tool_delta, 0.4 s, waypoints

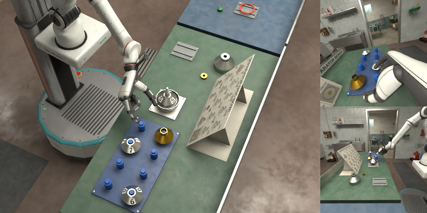R -103 1562 1022, 56 67 -49, -66 -1 -75, 67, tips 21 6 177, 21 126 178, 9 62 105, -14 57 93, -30 54 83. Base. Camera 1671, -2 83 56, 100 2 0

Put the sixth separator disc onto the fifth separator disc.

R555636551482496516501t501500500i500500500m500500500r500500500l500501501 B500500500
